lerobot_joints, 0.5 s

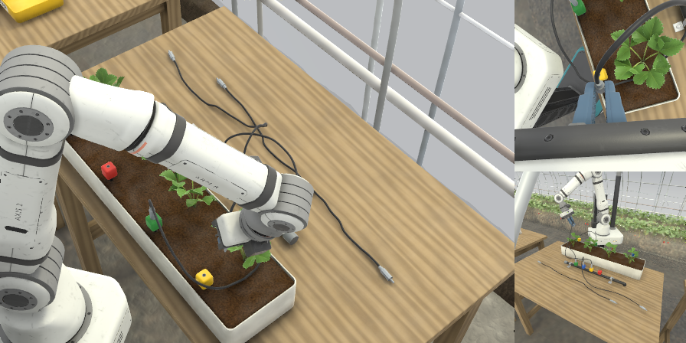R joints 76 11 119 18 75 -120, 206 -305 264, 20 45 -87, 61 -75 -25, 11. Torso joints 511. Base. Camera -438 -504 1252, 62 15 -77, 24 -97 1
{"j1.pos": 75.9, "j2.pos": 10.6, "j3.pos": 119.4, "j4.pos": 18.3, "j5.pos": 74.9, "j6.pos": -120.3, "grip.pos": 10, "t1.pos": 510.5, "forward.pos": 0.0, "left.pos": 0.0, "turn_left.pos": 0.0}

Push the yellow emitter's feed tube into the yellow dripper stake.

{"j1.pos": 86.0, "j2.pos": 10.4, "j3.pos": 137.8, "j4.pos": 38.3, "j5.pos": 59.8, "j6.pos": -145.9, "grip.pos": 0, "t1.pos": 510.5, "forward.pos": -0.2, "left.pos": 0.0, "turn_left.pos": 0.0}
